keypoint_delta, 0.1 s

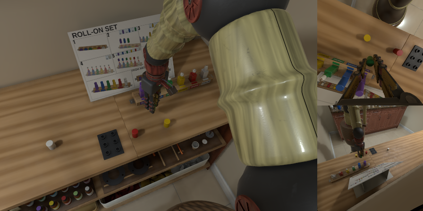R 18 714 499, -1 100 0, -67 -1 -74, 23. Base. Camera 796, 5 82 57, 100 -6 0

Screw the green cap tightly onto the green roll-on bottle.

R513465527482500500521501498 B500500500
